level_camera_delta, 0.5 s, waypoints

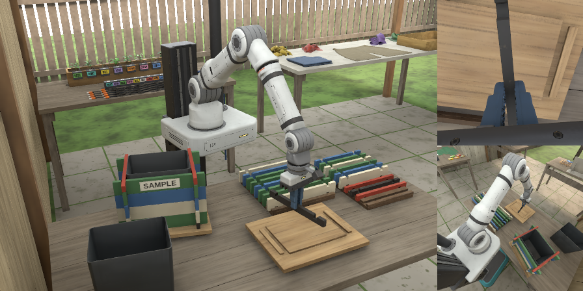R 226 737 1151, 0 100 0, -80 0 -59, 11. Base. Camera 880, -1 41 91, 100 3 0

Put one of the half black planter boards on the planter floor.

R430498460500527501489 B500500500
